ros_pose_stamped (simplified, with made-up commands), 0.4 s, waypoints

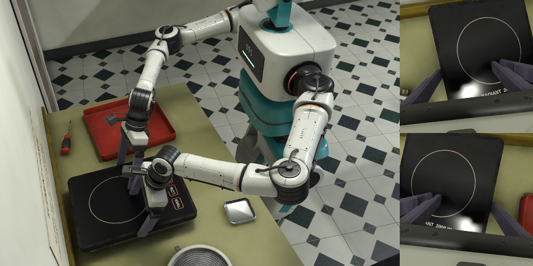R 582 104 80, 31 22 -92, 15 -97 -18, 126. L 570 264 81, 34 -18 -92, -1 -98 19, 126. Base. Camera 594 985 1035, -21 -71 -68, -96 28 0
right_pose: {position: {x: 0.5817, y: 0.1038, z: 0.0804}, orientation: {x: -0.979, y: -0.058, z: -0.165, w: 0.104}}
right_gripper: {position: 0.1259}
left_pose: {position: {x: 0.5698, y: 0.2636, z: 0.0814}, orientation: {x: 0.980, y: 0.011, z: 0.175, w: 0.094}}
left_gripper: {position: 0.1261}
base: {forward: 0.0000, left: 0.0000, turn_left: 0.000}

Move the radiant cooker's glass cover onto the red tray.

right_pose: {position: {x: 0.5686, y: 0.1366, z: 0.1027}, orientation: {x: -0.971, y: -0.078, z: -0.163, w: 0.155}}
right_gripper: {position: 0.1201}
left_pose: {position: {x: 0.5691, y: 0.2294, z: 0.1030}, orientation: {x: 0.974, y: -0.011, z: 0.180, w: 0.141}}
left_gripper: {position: 0.1166}
base: {forward: -0.0001, left: 0.0000, turn_left: 0.000}
